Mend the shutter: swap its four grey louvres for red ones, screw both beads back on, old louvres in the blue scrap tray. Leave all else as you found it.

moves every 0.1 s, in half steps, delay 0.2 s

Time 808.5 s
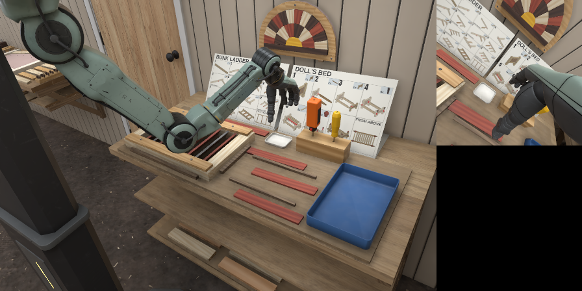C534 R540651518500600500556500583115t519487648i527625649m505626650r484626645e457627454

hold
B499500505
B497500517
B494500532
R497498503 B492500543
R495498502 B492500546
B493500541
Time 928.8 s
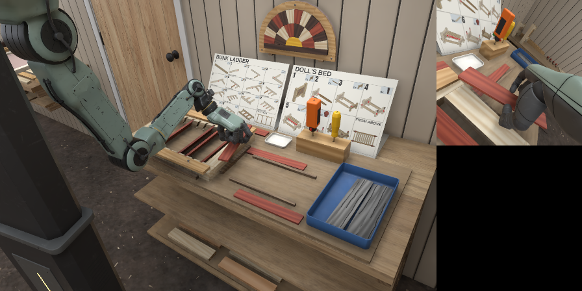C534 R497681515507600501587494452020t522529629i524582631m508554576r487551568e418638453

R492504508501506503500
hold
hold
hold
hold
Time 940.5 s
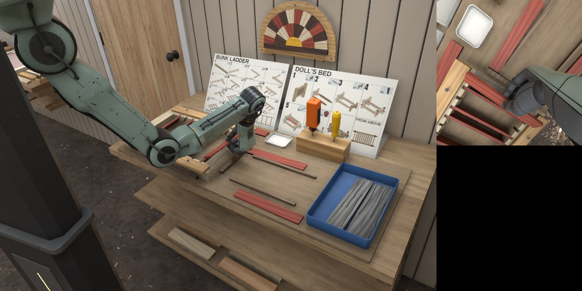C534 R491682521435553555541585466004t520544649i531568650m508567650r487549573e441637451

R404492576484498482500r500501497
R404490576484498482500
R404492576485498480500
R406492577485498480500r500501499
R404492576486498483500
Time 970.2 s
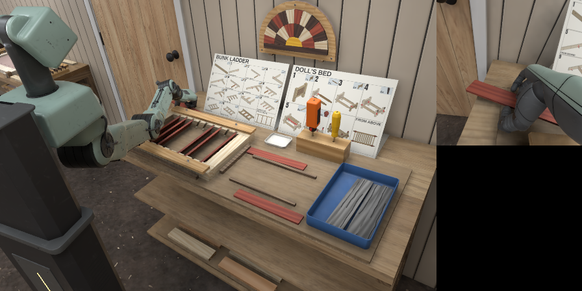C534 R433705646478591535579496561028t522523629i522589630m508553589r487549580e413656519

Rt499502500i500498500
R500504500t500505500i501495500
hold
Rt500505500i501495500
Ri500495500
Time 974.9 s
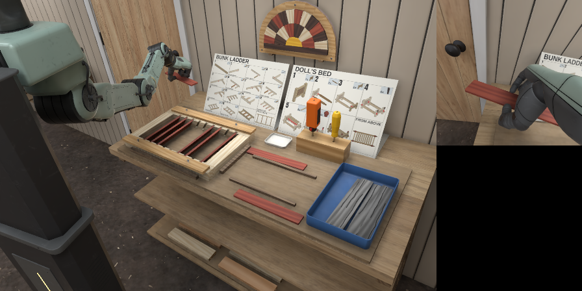C534 R433661646479591535580496560020t523529629i523582631m508554577r487552568e413621520

R500466500e501466498
R500466500e501466498
R500466500e501466498
R500468500e501466498
R500464500e501466498
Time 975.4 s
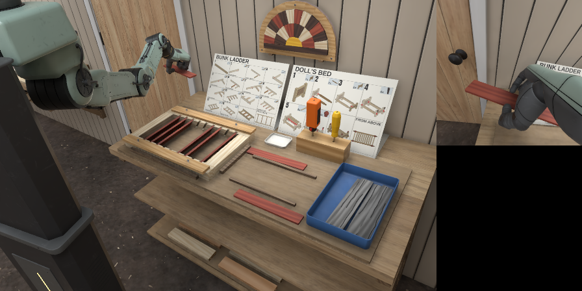C534 R433651646479591535580496560020t523529629i523582631m508554577r487552568e413611520

R501468498e501468498
R501466498e501466498
R500464500e501464498
R500462500e500464500
R500464500e500464500
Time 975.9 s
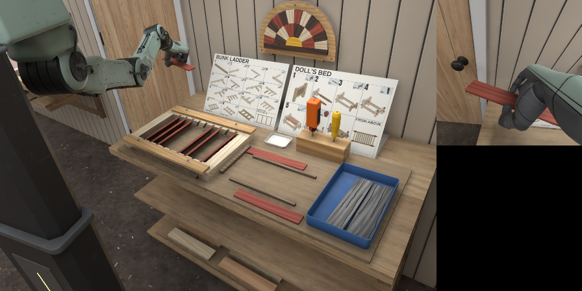C534 R433643646479591534580496560020t523529629i523582631m508554577r487552568e413602520

R500464500e500464500
R500464500e500464500
R500464500e501466498
R500466500e501468498
R500472500e501468498
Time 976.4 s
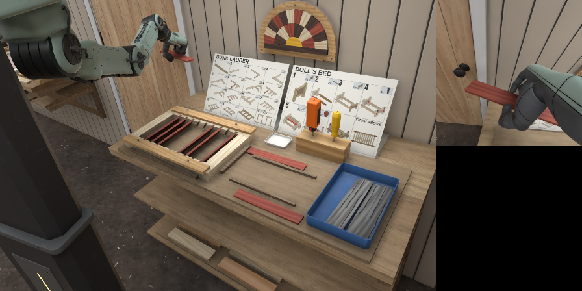C534 R433632646479591535580496560020t523529629i523582631m508554577r487552568e413592520

R500480500e501470498
R501490498e501482498
Re501494498
R500500500
hold
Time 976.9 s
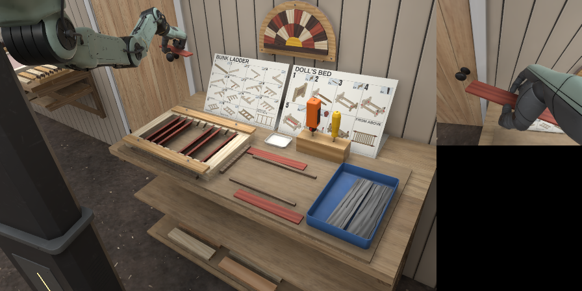C534 R433626646479591534580496560020t523529629i523582631m508554577r487552568e413584520

hold
hold
R510496476500508500500
R522496453500516500500
R529500438500520500500t500504498
R533498429500524500500t500505498i501494498m500500499
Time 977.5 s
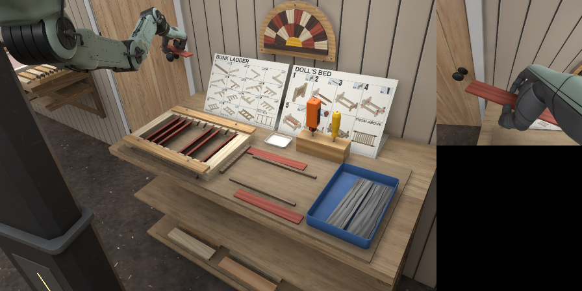C534 R434626644480591535581496558020t523529629i523582631m508554577r487552568e413586518

R536500422500528500500t500506498i501493498
R539498414498532499500t500507497i501492497
R545498400498536499500t500508497i501491497r500500499
R550498389497540501500
R553500388497542501500i502490497
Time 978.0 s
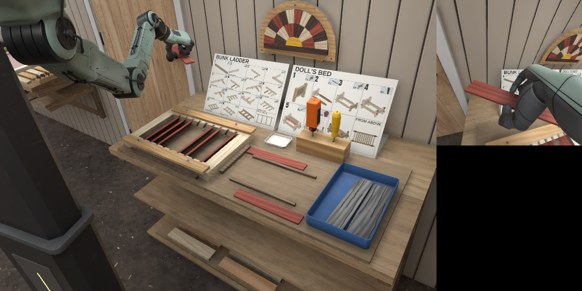C534 R445625622490591540594495533020t523529629i523582631m508554576r487552568e412605507

R553498388498542499500
R553498388498540499500
R552498390497540501500
R553500388496542500500
R553498388496542500500
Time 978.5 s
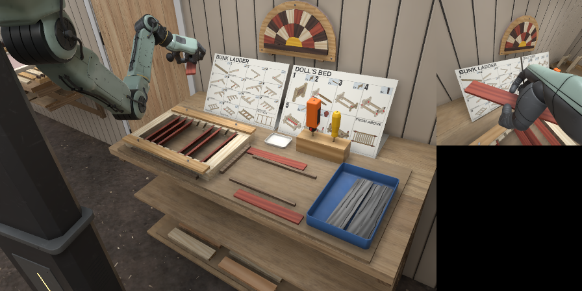C534 R460625591506591542600496495020t523529629i523582631m508554576r487552567e413619493

R555498389497542501500
R549506397498538499500
R543518410496534498500
R536530426497526501500
R526542444497516501500
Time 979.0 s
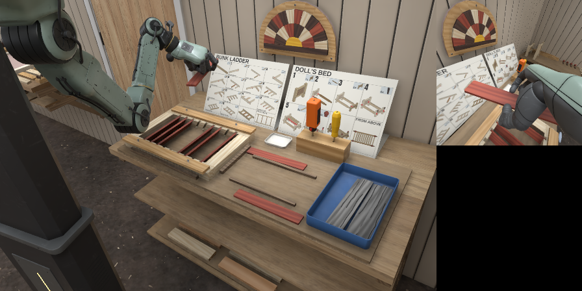C534 R475625561520591536591496459020t523529629i523582631m508554576r487552567e416626483

R520550459498510499500t500507497i501492497
R517556466498508499500t500504498i500495498
R513560469498506499500t500503498
R513560471498506499500r500500501
R515558471500504500500i501495498
